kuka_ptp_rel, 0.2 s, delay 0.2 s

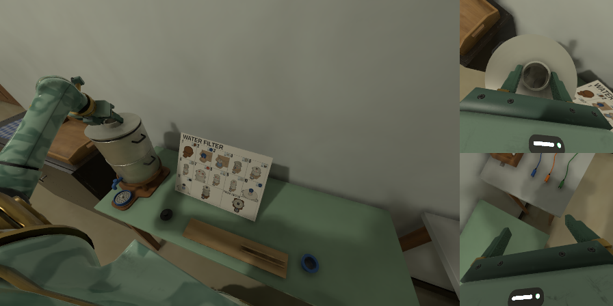R joints -22 39 23 128 49 -102 -97, 336 -511 248, 42 -43 -80, -71 -70 1, 110. L joints -4 58 38 95 78 -98 -136, 400 677 371, 51 31 -80, 53 -85 0, 55. Torso joints 411. Base. Head 26 45. Camera 116 36 731, 64 31 -71, 44 -90 0

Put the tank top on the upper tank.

R: PTP_REL {A1 0.05, A2 0.01, A3 -0.04, A4 -0.02, A5 0.00, A6 -0.03, A7 0.02}
L: PTP_REL {A1 -0.27, A2 -1.37, A3 0.43, A4 0.81, A5 -2.17, A6 1.84, A7 -1.05}
L: GRIP(45.2)
